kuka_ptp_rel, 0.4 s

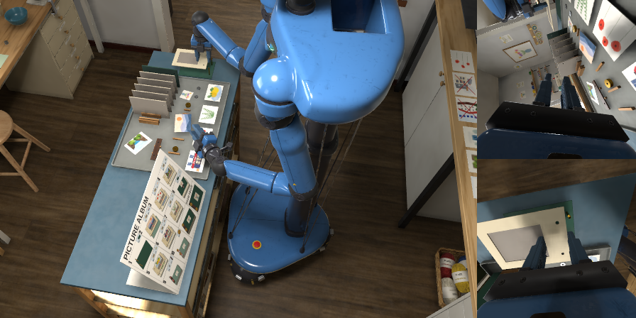R joints 43 12 92 0 -104 -128, 396 -508 76, 0 1 -100, -100 8 0, 43. L joints -21 -27 109 86 -35 -29, 370 -29 150, 55 -82 -16, 31 37 -88, 22. Torso joints 802. Base. Camera 134 967 1510, 3 -54 -84, -100 -7 1

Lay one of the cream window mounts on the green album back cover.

R: PTP_REL {A1 0.36, A2 -0.85, A3 0.85, A4 -0.39, A5 0.27, A6 -0.45}
R: GRIP(38.0)
L: PTP_REL {A1 -0.06, A2 0.01, A3 0.00, A4 -0.03, A5 0.06, A6 0.04}
